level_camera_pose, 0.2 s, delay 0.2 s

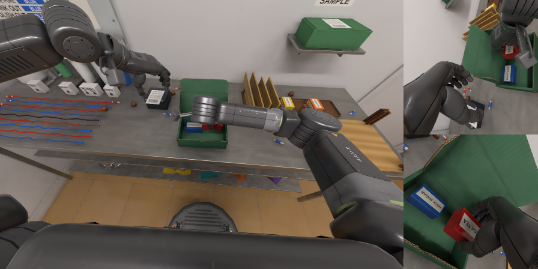R 42 446 382, 25 97 7, 1 -7 100, 47, tips 16 15 124, 21 77 125, 3 77 125, -13 77 122, -28 74 109. L -156 281 379, -11 97 22, -80 5 -59, 61, tips 15 -9 124, 21 -85 125, 4 -85 125, -13 -85 122, -27 -88 110. Base. Head 3 53. Camera 573, 0 82 57, 100 0 0
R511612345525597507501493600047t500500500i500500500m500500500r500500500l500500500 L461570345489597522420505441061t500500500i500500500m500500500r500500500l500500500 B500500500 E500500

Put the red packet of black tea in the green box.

R512628350524597506504493600032t500516498i499491498m500496499r500497500
